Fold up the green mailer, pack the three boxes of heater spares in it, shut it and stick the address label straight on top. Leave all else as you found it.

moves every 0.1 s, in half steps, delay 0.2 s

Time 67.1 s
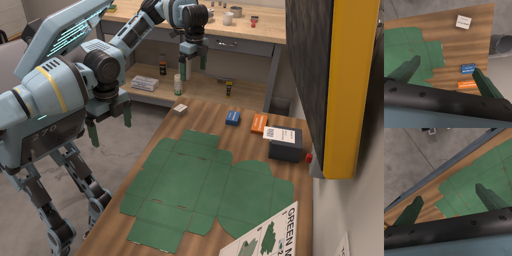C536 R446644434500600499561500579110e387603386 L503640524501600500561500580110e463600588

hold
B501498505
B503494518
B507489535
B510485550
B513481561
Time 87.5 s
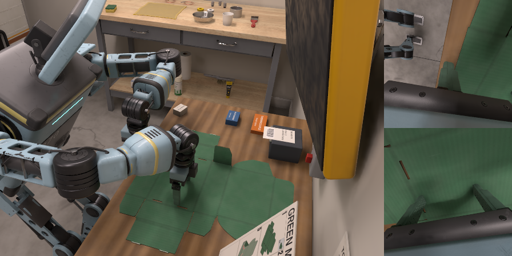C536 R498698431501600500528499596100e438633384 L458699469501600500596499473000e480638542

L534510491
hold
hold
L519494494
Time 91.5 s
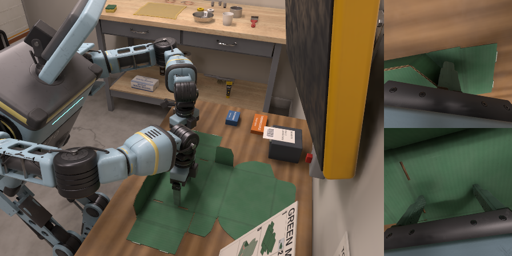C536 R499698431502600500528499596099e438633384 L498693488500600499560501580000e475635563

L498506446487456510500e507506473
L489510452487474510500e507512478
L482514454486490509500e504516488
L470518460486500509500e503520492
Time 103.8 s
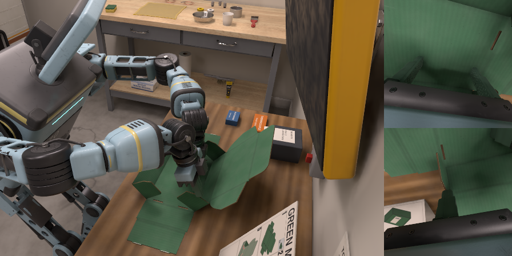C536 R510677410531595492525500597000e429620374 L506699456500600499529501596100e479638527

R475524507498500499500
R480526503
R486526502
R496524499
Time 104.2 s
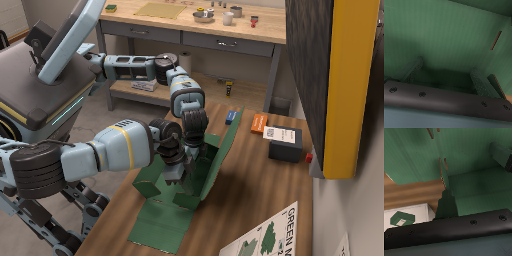C536 R503678412534594491525500597000e426618370 L506699456501600499529501596100e479638527

hold
hold
R504520498 L500492507500500490500
R501520498 L495452514497498478500
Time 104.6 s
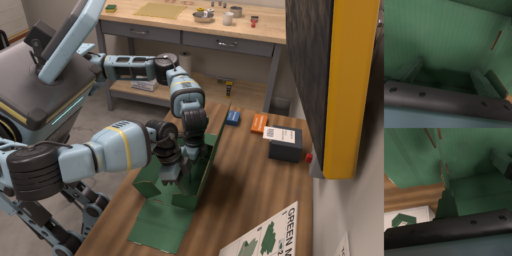C536 R502679412534594491525500597000e425618368 L506699456501600499529501596100e479638527

R500522497 L492410524491498468500
R500522497 L487392535489500467468e489430569
L480402555491500466500e483436584
L472426571491498466500e476450599
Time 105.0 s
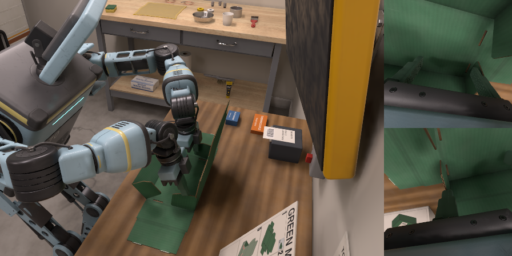C536 R501680412534594491525500597000e425618368 L504686460518598495528500596097e479631535

L465470588489498467500
L463514590491500471500
L473566560496500482500
L487600520499500494500e506548515
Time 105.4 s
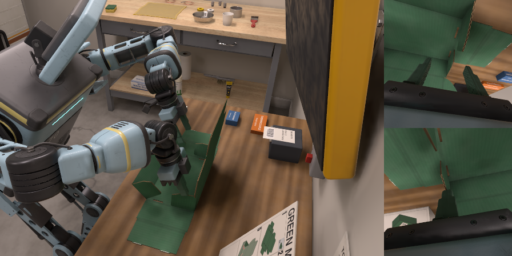C536 R501680413533594491525500597000e425618368 L497673476543590488527500596068e474621556

L494602501e512544494
R505518496 L500582497
L515544494
L532514487500500500472
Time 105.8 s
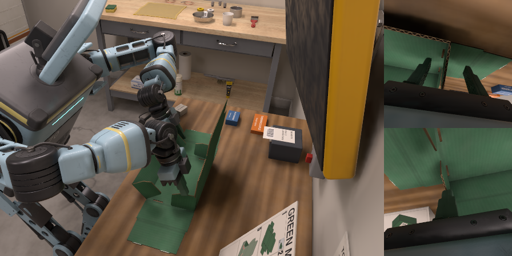C536 R501680413533594491525500597000e425618368 L494692481548587487526500596068e474629563

L542500484
L545500483500500500460
L546504482500500500467
L543508479e507500478
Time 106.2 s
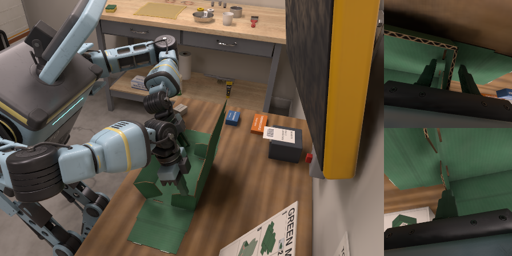C536 R501680413533594491525500597000e425618368 L500695479548587487526500596039e475633561

L536514482
L530518487500500500500
L520522493
L511524496500500500486
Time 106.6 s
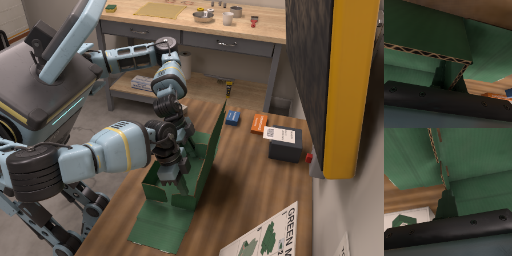C536 R501680413533594491525500597000e425618368 L508696475547587487527500596014e477633557

L504520498
hold
hold
hold
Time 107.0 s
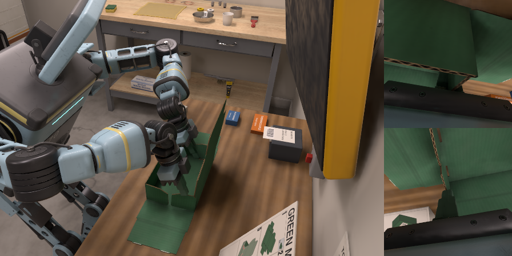C536 R501680413534594491525500597000e425618368 L510697474547587486527501596002e477635556

hold
R499504492
R490492480
R474488458e465488464
R460488433502500501500e449490448
R441506414505500514500e442506437
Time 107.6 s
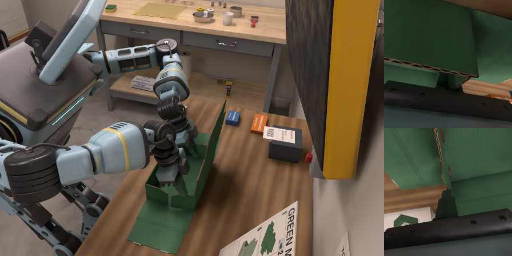C536 R499679411533594491525500597000e423618366 L510697474547587486527501596002e477634556

R430524406507502528500e444522438
R427538406509502534500e451526449
R431546409508502536500e457528458
R447562421507502530500e473534470
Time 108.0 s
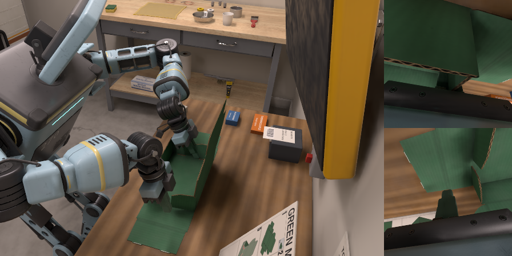C536 R487680394524597494526500597000e412619354 L510697474547587486527501596002e477634556

R467574441507502525500
R487568468
R499552492501500506500
R506528515
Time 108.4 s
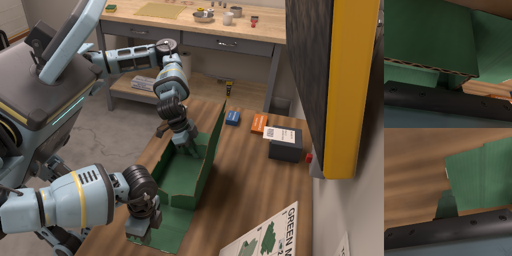C536 R475692377502600500527499596000e405626347 L510697474547587486527501596002e477634556

R511510528
R509506524
R506506515
hold
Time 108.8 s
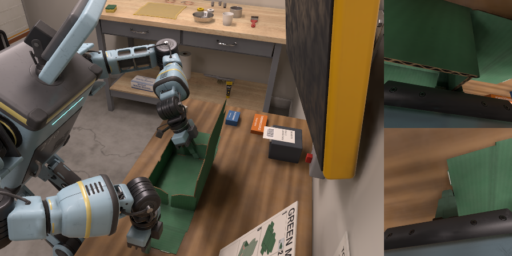C536 R475699378500600500528500596000e407629347 L510697474547587486527501596002e477634556

hold
R506490512
R506478512506500499500
R506468515518500493500e484492491
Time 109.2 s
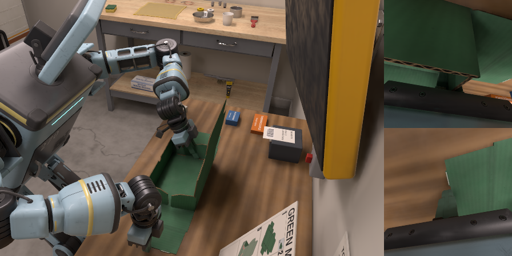C536 R476699378500600499528501596000e408629348 L510697474547587486527501596002e477635556

R507470518532500491500e470502480 L500520503
R507472520538498489500
R509476522538498489500
R509478524538500489500
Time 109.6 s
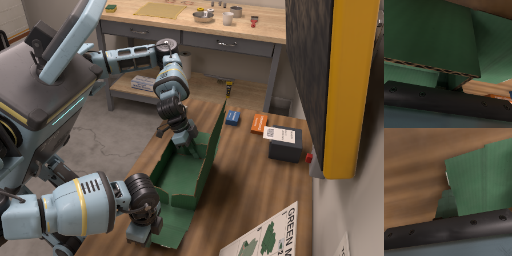C536 R476694379503600510528490596000e404628346 L510697474547587486527501596002e477635556

R510482530537500490500
R515490541529500491500
R518496550515500496500
R515482544500500500500e522484514
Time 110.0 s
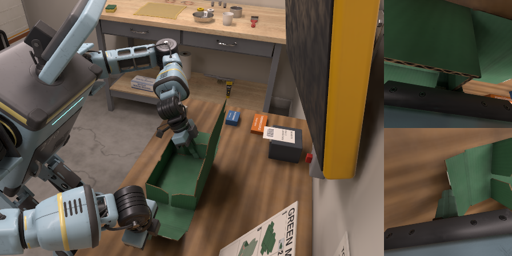C536 R477688382510593535526463590000e398633341 L510697474547587486527501596002e477634556

R511462533488500503500e523462519
R511450536478500506500
R513450542474500508500
R519450551482498504500
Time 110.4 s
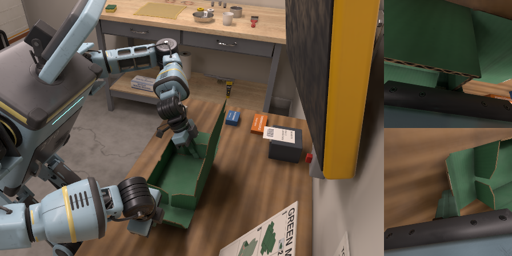C536 R479684391511592537525461589000e402630344 L510697474547587486527501596002e477634556

R522460558
R521472563499500502500
R521480563e533476537
R515490541e522486524
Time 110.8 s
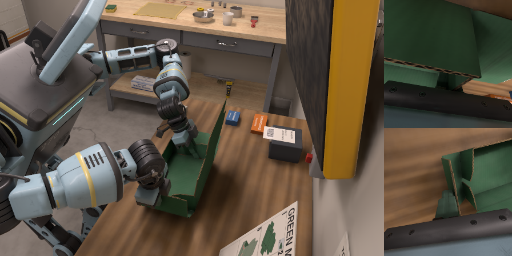C536 R482674401507597525526474593000e410622351 L510697474547587486527501596002e477635556

R508498516e507496508
hold
hold
R509504519500500500515
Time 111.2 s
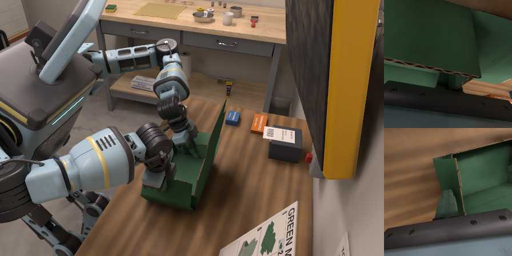C536 R484671409507597525526474593000e415619356 L510697474547587486527501596002e477634556

R514504535497500500535
R514506538485500504500
R512510531472500507536
R511514526467500508500
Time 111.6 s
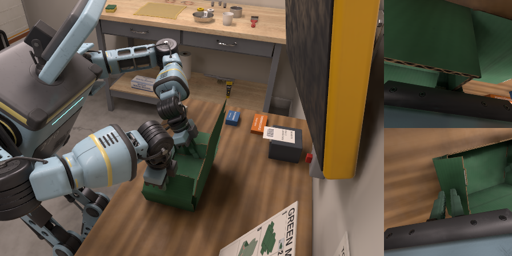C536 R485671413507597524526475593019e417619359 L510697474547587486527501596002e477634556

R507518518468500509522
R506522509481500506500
R502530504e510504513
R501540498e503508500
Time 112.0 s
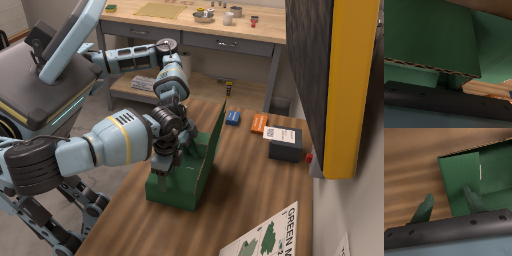C536 R487673418501600503528497596069e425615371 L510697474547587486527501596002e477634556

R501546498499500502492
R503540502
R506534505500500500489
R506530505
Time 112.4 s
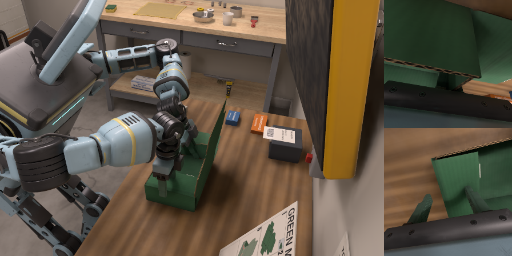C536 R487680419501600500528500596063e427616372 L510697474547587486527501596002e477634556

R505534504500500500492
R503534502
R502532497499500502491
R500528493
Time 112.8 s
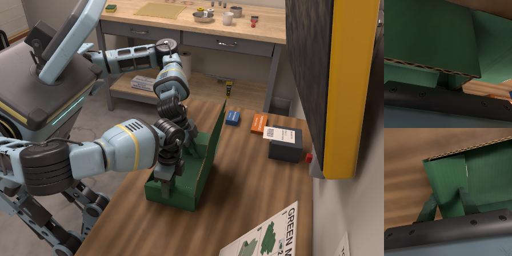C536 R488687421501600500528499596044e429620373 L510697474547587486527501596002e477634556

R500526493500500500491
R500520490
R498514489500500503490
R498508486499500502490
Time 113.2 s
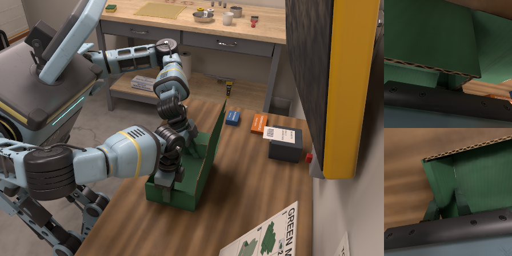C536 R488692420501600500528500596026e429622372 L510697474547587486527501596002e477634556

R501508486495500496500
R513512482486500472500e486478489
R527514477479500445494e476462485
R536514475476502432500
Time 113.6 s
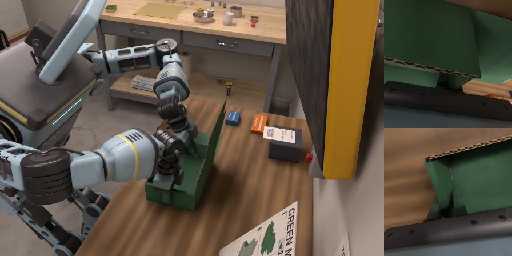C536 R488693419502600502528497596019e428623370 L510697474547587486527501596002e477634556

R537514477477502433491e487470500
R526512485483500455500e497480508
R514512491e502494507
R510512493496504495500e505500506
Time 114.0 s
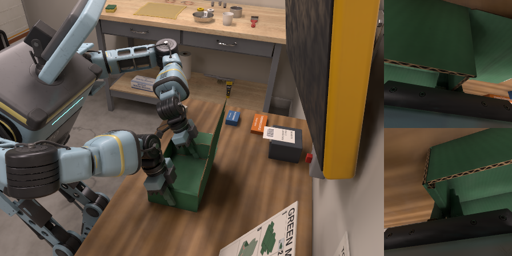C536 R493694416544589489527499596010e424616368 L510697474547587487525500597002e477635556

hold
R508516493498504499496
R508522493497504500508
R508528493
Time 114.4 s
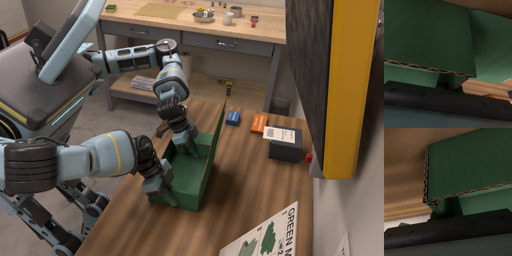C536 R494694416551585487526499597009e423614368 L510697474547587487525500597002e477634555

R506532495
R506534495499504502500
R505538494
R506536495
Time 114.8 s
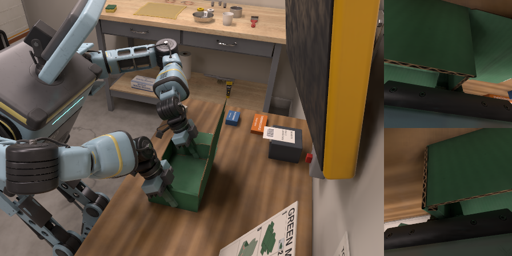C536 R494695416552585487526499597010e424615368 L510697474547587487525500597002e477634555

hold
R506528495
R506522495
R506520495
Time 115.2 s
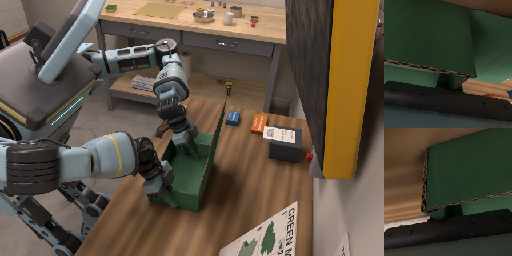C536 R494695416551585487526499596010e424616368 L510697474547587487525500597002e477634555

hold
hold
L502516501500504500510
L502512501500504500520
L500508500
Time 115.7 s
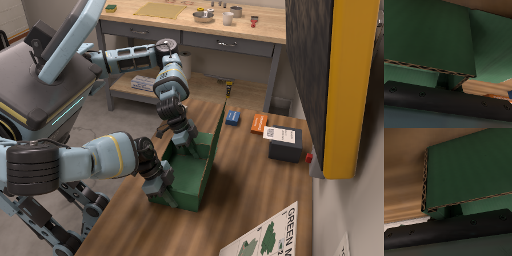C536 R494695416550585487526499596009e424616368 L510697474547587487525500597002e477634555

L497500498
L488470503
L482434511e489460519
L479410519e483444527
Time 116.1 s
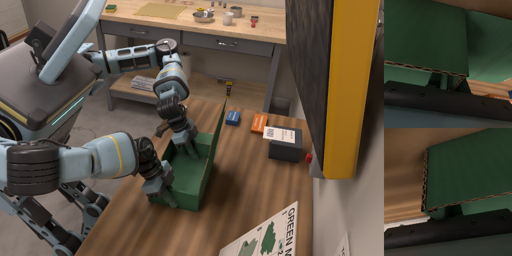C536 R494695416550585487526499596009e424616368 L510697475547587487527500596022e477634556

L480408530502500501500e479452535
L497434558e473474560
L516472586502500504478e466496579
L527510602506498522500
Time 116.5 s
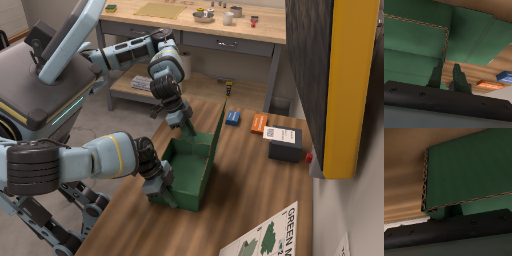C536 R494695416550585487526499596009e424616368 L505678480547587487527500596022e474625562

L527538605512496541500
L525554603515496551500
L523562599515496551500
L517570582512496544500e501524506
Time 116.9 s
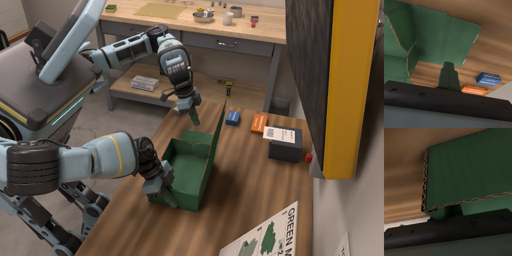C536 R494695416550585487526499596009e424616368 L509681502529595492525500597000e467627577

L510576557509498532500
L506564529505498516500
L504548505
L499528482
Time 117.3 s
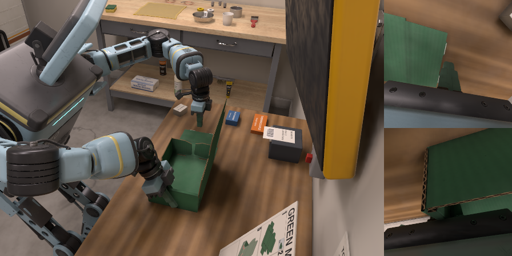C536 R494695416550585487526499596009e424616368 L512695518501600499524500597000e467633580

L495510469
L497506473
hold
L500506487
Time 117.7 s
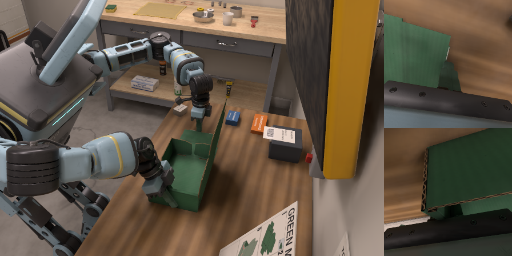C536 R494695416550585487526499596009e424616368 L511699516501600501523499597000e468636578

hold
L500504487497502500500
L500490487
L500476487494502501500
L499468484482500504500
L497470480468500509500
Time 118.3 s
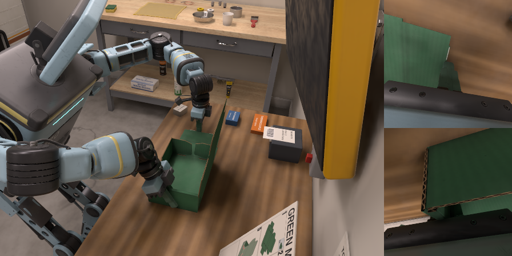C536 R494695416550586487526500596009e424616368 L511699516501600501523499597000e469635577

L497474478463502510500e482506531
L496478475460502510500e483504530
L496480472460500510500e484510525
L493486470463500510500
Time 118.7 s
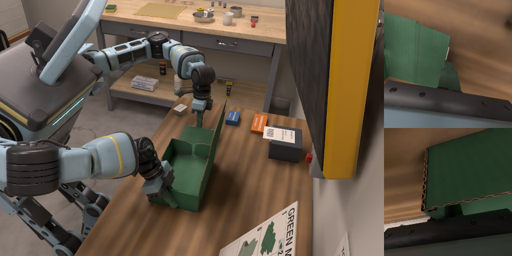C536 R494695415550586487526499596009e424616368 L511692514497599484523516596000e466636582

L491494458472500507500
L490498450485500504500
L492482457500500500500
L495462466512500497500
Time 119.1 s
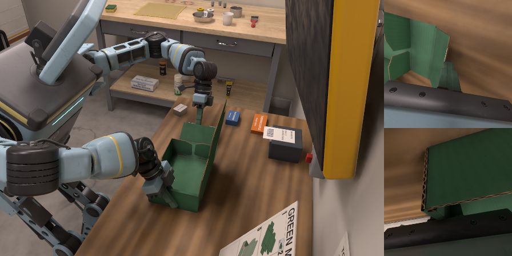C536 R494695415550586487526499596009e424616368 L510688509491592461521540589000e463638586

L495450464522500494500
L493448455526500495500
L490454446518500496500
L488462439507500498500e520468450
